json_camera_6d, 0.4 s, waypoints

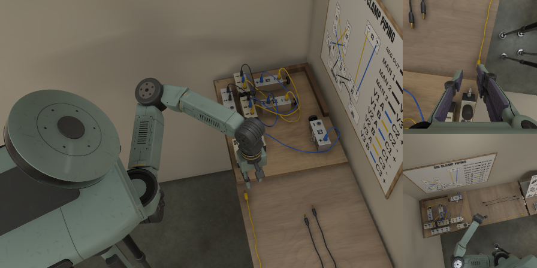R 175 151 1384, 14 63 76, -95 29 -7, 30. Base. Camera 1326, -12 -59 -80
{"arm": {"position": [0.175, 0.151, 1.384], "rotation": [0.269, 0.720, -0.640, -0.954, 0.293, -0.072], "gripper": 0.030}, "base": [0.000, 0.000, 0.000]}

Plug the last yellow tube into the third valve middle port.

{"arm": {"position": [0.156, 0.203, 1.421], "rotation": [0.143, 0.813, -0.564, -0.984, 0.180, 0.010], "gripper": 0.030}, "base": [0.000, 0.000, 0.000]}
